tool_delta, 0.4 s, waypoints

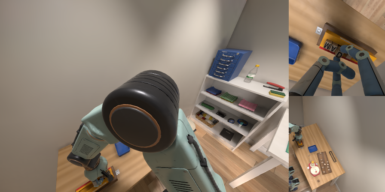R -217 618 174, 1 100 1, -85 1 -53, 28, tips 0 28 102, 16 8 149, -17 9 149. Base. Camera 707, 0 57 82, 100 0 0

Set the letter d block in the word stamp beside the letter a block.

R501497513500500500485t500500500i496499499m504499499
